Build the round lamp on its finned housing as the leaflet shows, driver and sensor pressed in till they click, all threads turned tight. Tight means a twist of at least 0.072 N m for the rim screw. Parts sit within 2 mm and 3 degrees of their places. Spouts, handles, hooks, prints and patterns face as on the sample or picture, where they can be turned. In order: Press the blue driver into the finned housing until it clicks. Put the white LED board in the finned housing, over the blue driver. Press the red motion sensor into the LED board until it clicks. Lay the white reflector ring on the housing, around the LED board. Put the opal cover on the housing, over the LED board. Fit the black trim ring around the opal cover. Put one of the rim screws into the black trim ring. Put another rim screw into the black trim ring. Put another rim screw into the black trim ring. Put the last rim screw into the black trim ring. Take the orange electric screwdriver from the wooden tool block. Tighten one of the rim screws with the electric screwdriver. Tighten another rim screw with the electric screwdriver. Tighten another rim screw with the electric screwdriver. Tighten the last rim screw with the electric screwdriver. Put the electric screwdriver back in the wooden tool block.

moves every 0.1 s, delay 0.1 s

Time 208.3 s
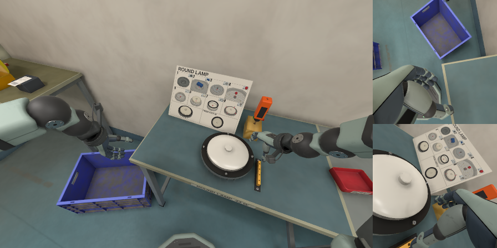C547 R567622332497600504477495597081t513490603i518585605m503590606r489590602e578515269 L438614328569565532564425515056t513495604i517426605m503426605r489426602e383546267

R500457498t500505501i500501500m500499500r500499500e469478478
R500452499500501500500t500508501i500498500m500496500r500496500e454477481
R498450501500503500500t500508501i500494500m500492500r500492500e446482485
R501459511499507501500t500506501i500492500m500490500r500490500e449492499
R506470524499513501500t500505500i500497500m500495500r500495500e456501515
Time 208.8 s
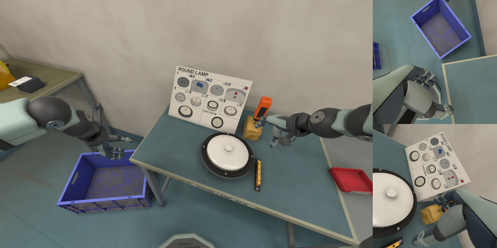C547 R566599332497600504479495598075t513497604i518582606m503586605r489586603e560504258 L438614328569565532564425515056t513495604i517426605m503426605r489426602e384546268

R512482537499516500500t500504500i500497500m500496500r500496500e468508528
R516490544498517500500t500501500i500499500m500499500r500497500e484512532
R517493547498517500500t500509501i500493500m500496500
R518493546499517500500t500501500i500500499m500498500r500499500
R518493545500517500500t500505500i500499500r500499500
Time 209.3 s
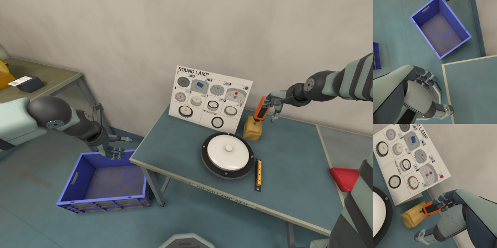C547 R572589352498600501507499600063t513502605i518576606m503579605r490578602e546508270 L438614328569565532564425515056t513495604i517426605m503426605r489426602e384546267

R516494544500516500500t500497499i500503500
R515499540499514500500i500501500m500499500
R512505532499511500500
R508510519500507500500
R503512507
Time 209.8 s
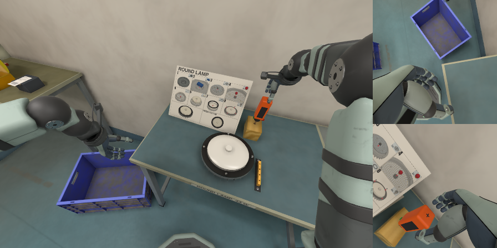C547 R580588375498600499534501594061t513503604i518576605m503577605r490577602e549519286 L438614328569565532564425515056t513495604i517426605m503426605r489426602e384546267

R501508500
hold
hold
hold
hold
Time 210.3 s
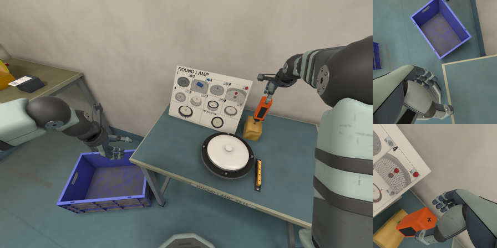C547 R581592377498600500536501593062t513502604i518576605m503577605r490577602e550521289 L438614328569565532564425515056t513495604i517426605m503426605r489426602e384546267

hold
hold
R501499497
hold
hold
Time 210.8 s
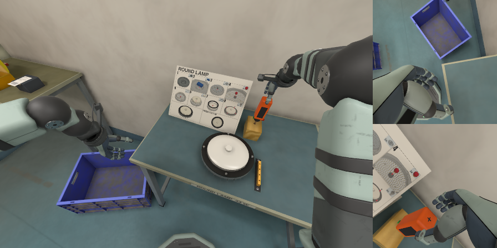C547 R581592376498600500536501593062t513502604i518576605m503577605r490577602e550521289 L438614328569565532564425515056t513495604i517426605m503426605r489426602e384546267

hold
R500506499t500503500i500497500m500497500r500498500
R500512499t500505500m500499499r500497500
R500517499t501516500i500492501m500496500
R501520499500500499500t500503500i500499500m500499500
R501521499t500497500
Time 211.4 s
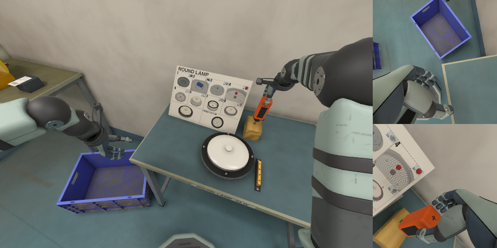C547 R581595377499600500536500593056t513505604i518574605m503575605r490575602e550522290 L438614328569565532564425515056t513495604i517426605m503426605r489426602e384546267

R500520499
R500518498
R501514498
R501507499
R500502499
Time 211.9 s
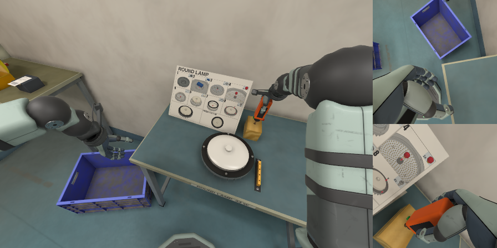C547 R581607376499600500536500593056t513505604i518573605m503574605r490574602e549526293 L438614327569565532564425515056t513495604i517426605m503426605r489426602e384546267

hold
Rt500502500i500498500m500498500r500499500
Rt500505500i500495500m500495500r500496500
Ri500495500
Rt500505500i500495500m500495500r500495500
Rt500505500i500495500m500495500r500495500
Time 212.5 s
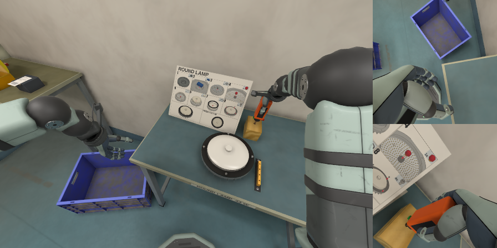C547 R581608376499600500536500593049t513508604i518570605m503570605r490571602e549526294 L438614327569565532564425515056t513495604i517426605m503426605r489426602e384546267

Ri500495500m500495500r500495500
Rt500504500i500495500m500495500r500495500
Rt500499500i500495500m500495500r500495500
Rt500507499m500498499r500494500
Rt502525494i500488497m500494498r500495500
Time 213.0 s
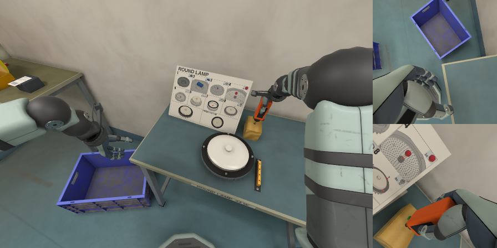C547 R581608376499600500536500593040t513512605i518564605m503564606r490564603e549526294 L438614327569565532564425515056t513495604i517426605m503426605r489426602e384546267

Rt504541485i499479494m500490497r500494498
Rt504544481i499476492m500488496r500492498
Rt504544480i499474491m501486495
Ri500473491m501485496
hold
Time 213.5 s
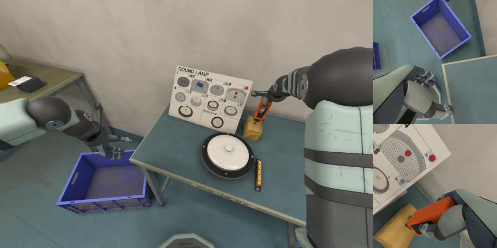C547 R581608376499600500536500593035t514515604i516563605m503563605r489562602e549526294 L438614327569565532564425515056t513495604i517426605m503426605r489426602e384546267

hold
hold
R501493499
R501486499
R500480499t501544480
R500477498
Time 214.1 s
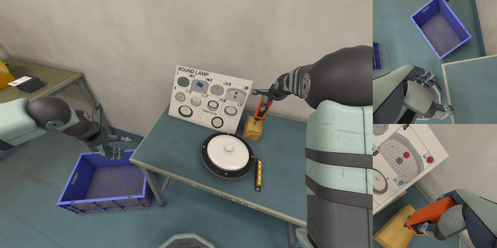C547 R581605376499600500536501593035t515515604i518563605m503562605r489562602e549525293 L438614327569565532564425515056t513495604i517426605m503426605r489426602e383546267

R500476498
R500477498
R500478499
R499480498500499500500
R491485495500496500500
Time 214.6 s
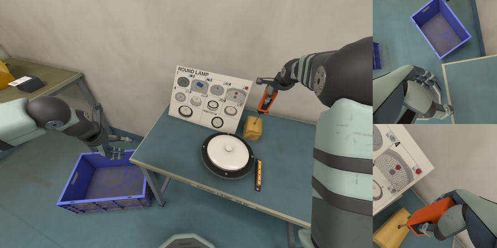C547 R581594376499600500536500593035t514515604i518563605m503562605r489562602e549521289 L438614327569565532564425515056t513495604i517426605m503426605r489426602e383546267

R479489491500493500500
R465494486500489499500
R455496483500485499500
R450498481500483500500
R451499482500483500500
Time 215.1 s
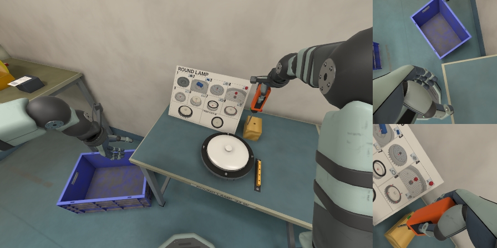C547 R567590371500600500520500598035t514515604i518563605m503562605r489562602e543516283 L438614327569565532564425515056t513495604i517426605m503426605r489426602e383546267

R456502483500485500500
R464505486500488500500
R478509491500493500500
R492511496
R499508498t501544480r501492498
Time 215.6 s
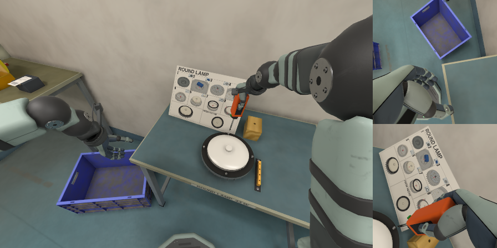C547 R546592364501600500496500600035t514515604i518563605m503562605r489562602e535513277 L438614328569565532564425515056t513495604i517426605m503426605r489426602e384546267

hold
hold
hold
hold
hold
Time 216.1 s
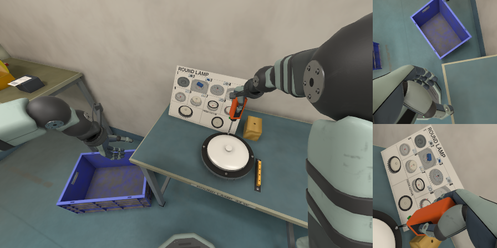C547 R546595364501600500496500600035t513514604i518562605m503562605r489562602e534514277 L438614327569565532564425515056t513495604i517426605m503426605r489426602e384546267

R501500498
R501501497
hold
hold
hold
R500501499
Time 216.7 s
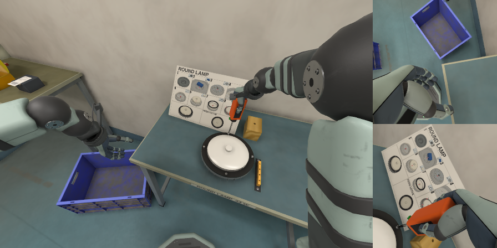C547 R546595363500600500496500600035t513514604i518562605m503562605r489562602e534514277 L438614327569565532564425515056t513495604i517426605m503426605r489426602e384546267

R500503499
R501505499
R501506498
R501507497
R501509497
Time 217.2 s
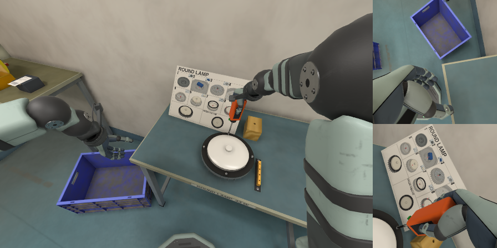C547 R546597364501600500496500600035t513514604i518562605m503563605r489562602e534514279 L438614328569565532564425515056t513495604i517426605m503426605r489426602e384546268

hold
R501509498
hold
hold
R502509498
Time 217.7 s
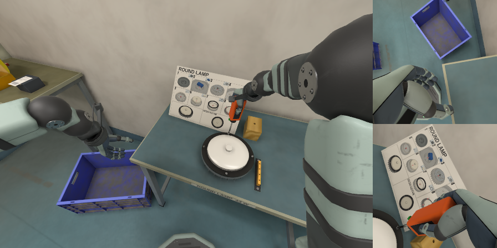C547 R546597364501600501496499600035t513515604i518562605m503563605r489562602e535515279 L438614328569565532564425515056t513495604i517426605m503426605r489426602e384546268

R502509498498501501500
hold
R501509497499501500500
hold
hold
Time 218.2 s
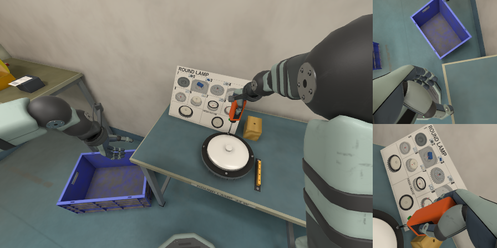C547 R546597364501600501497499600035t513515604i518562605m503563605r489562602e534515279 L438614328569565532564425515056t513495604i517426605m503426605r489426602e384546268

hold
hold
R502508498498501501500
hold
R502508498499501500500
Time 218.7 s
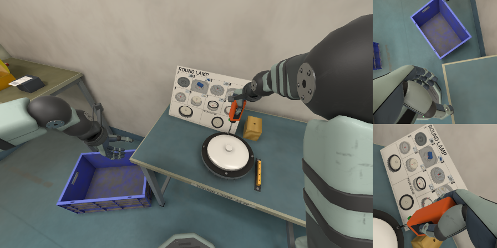C547 R546598364500600500498500600035t513515604i518562605m503563605r489562602e534515279 L438614328569565532564425515056t513495604i517426605m503426605r489426602e384546268

hold
R501508497
hold
hold
R502508498499501501500
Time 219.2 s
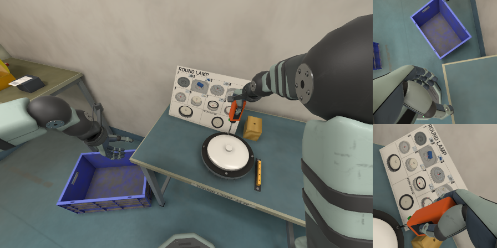C547 R546598364501600501498499600035t513515604i518562605m503563605r489562602e534515279 L438614328569565532564425515056t513495604i517426605m503426605r489426602e384546268

hold
hold
R502507497499501500500t503544480m500485495r501492498
R502507497
R502499500500500500500
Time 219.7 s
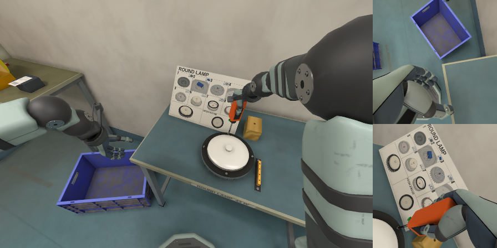C547 R546598364500600501499499600035t509514604i518561605m504563605r490564602e534515279 L438614328569565532564425515056t513495604i517426605m503426605r489426602e384546268

R502499500t509545481i499476492r501492498
hold
Rt515545481i498479493r500491498
hold
Rt516545480i497478492
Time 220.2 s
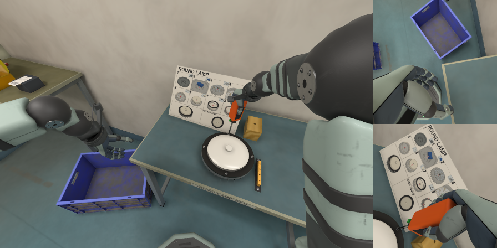C547 R546598364500600501498499600035t504514603i519560605m504563606r491567602e534515279 L438614328569565532564425515056t513495604i517426605m503426605r489426602e384546267

R502500498500500500500
R502500498500496500500
R501500498500492500500t515546480i500477492
R501500499500494500500
hold
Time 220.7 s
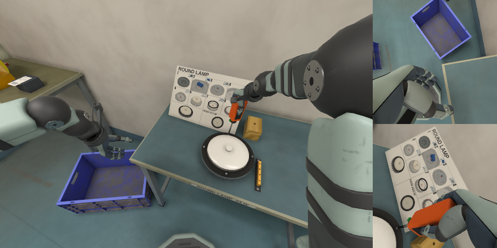C547 R546598364500600501490499599036t509514604i517561605m503563605r490565602e536514279 L438614328569565532564425515056t513495604i517426605m503426605r489426602e384546267

Rt513546479r499493499
hold
R500500499500500500500
R501500499500494500500
R501500499501489500500
